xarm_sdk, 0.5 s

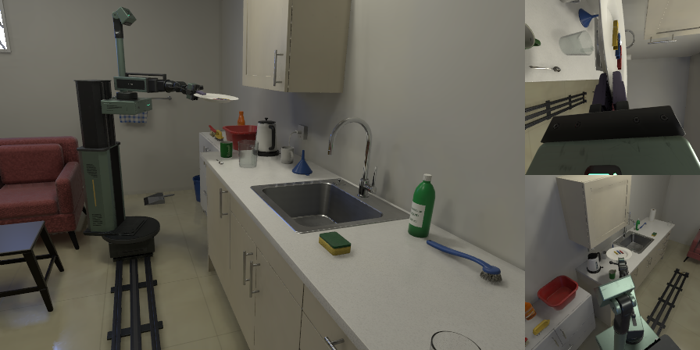R 647 -310 1294, 86 -45 -23, 20 -11 97, 6. Base. Camera 1079 -2498 1441, -2 96 -28, 100 3 3
arm.set_servo_cartesian([647.2, -309.9, 1293.6, 103.1, -0.2, 62.4])
arm.set_gripper_position(56)
base.move(0.0, 0.0, 0.0)

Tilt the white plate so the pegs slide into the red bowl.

arm.set_servo_cartesian([647.4, -310.0, 1296.7, 101.7, -0.2, 62.4])
arm.set_gripper_position(2)
base.move(-2.6, 8.1, 0.0)
